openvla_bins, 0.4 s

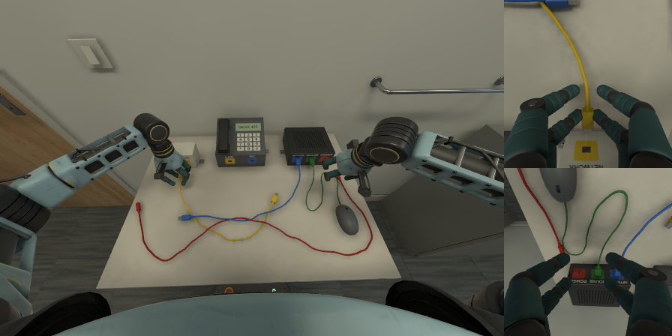R 268 14 529, 3 29 96, -100 4 2, 44, tips 19 -30 131, 19 30 131, -19 30 131, -19 -30 131. L -269 39 619, 0 66 75, -100 2 -1, 20, tips 19 18 131, 19 -18 131, -19 -13 131, -19 12 131. Base. Head -2 53. Camera 571, 0 -60 -80

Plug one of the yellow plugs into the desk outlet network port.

128 128 128 128 128 128 99 128 128 128 128 128 128 128 128 128 128 128 128 129 115 139 130 127 126 47 128 128 128 128 128 128 128 128 128 128 128 128 128 128 128 128 128
